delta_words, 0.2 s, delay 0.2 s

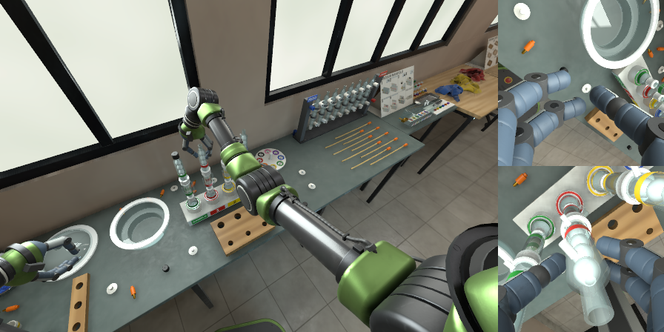R -188 568 581, 12 99 -3, 99 -12 0, 25, tips 0 -20 144, 12 21 147, -12 23 147. L -485 581 191, 9 91 40, 22 -41 89, 9, tips 0 16 145, 12 -17 147, -12 -2 144. Base. Camera 1692, 0 74 67, 100 0 0

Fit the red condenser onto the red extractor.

R down 1 open 15t500491501i500507500m500506500 L right 0 close 1t500500499i500500500m500500500 B500500500
